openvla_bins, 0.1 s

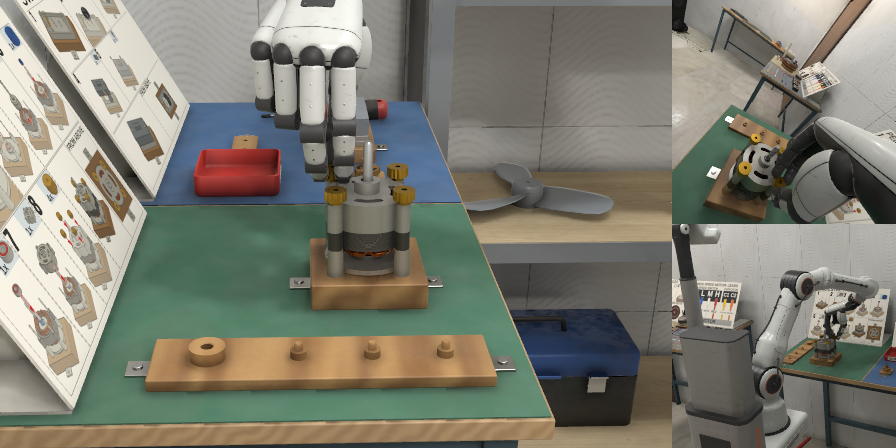R -2 -65 987, -1 96 28, -16 27 -95, 10, tips 18 49 176, 33 80 177, 8 80 178, -14 58 86, -30 58 77. Camera 450, 0 -92 -39

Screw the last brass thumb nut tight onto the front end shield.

128 128 128 128 141 133 0 129 130 127 128 128 128 128 127 127 128 128 127 128 128 128
